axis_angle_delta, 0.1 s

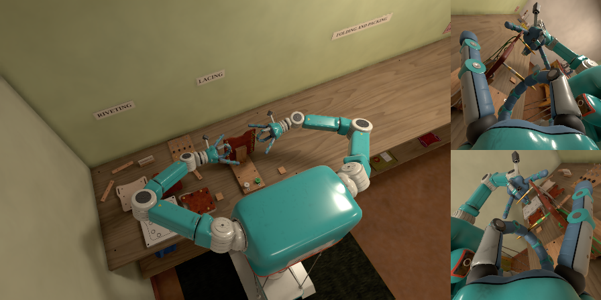R 429 -63 258, 0 99 -14, -1 -14 -99, 0, tips 0 -6 111, 87 0 116, 0 6 112, -87 0 116. L 431 72 258, 0 -99 -14, 0 -14 99, 0, tips 0 7 111, 87 0 116, 0 -6 111, -85 0 117. Base. Camera -244 330 1379, 51 -17 -84, -40 -92 -5

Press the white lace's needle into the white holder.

right position: -0.5 -0.3 0.0; thumb: 0.0 0.3 -0.2; index: -0.2 0.0 0.1; middle: 0.0 -0.5 -0.4; ring: 0.0 0.0 0.0
left position: -0.5 0.3 0.0; thumb: 0.0 -0.3 -0.2; index: 0.0 0.0 0.0; middle: 0.0 0.4 -0.3; ring: 0.2 0.0 0.1
base: 0.0 0.0 0.0
